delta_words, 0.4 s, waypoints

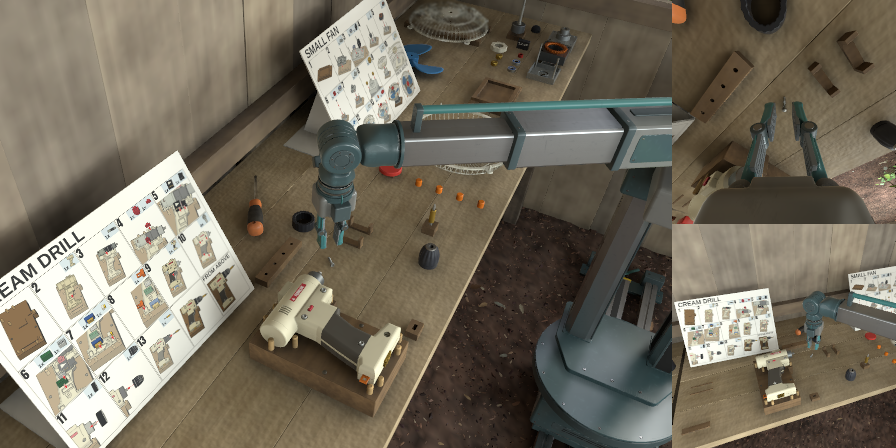R 31 861 907, -2 100 6, 94 0 35, 21. Base. Camera 920, 3 67 74, 100 -5 0

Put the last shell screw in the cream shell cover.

R right 7 down 23 near 22 tipaway 5 cw 3 tipleft 2 B500500500
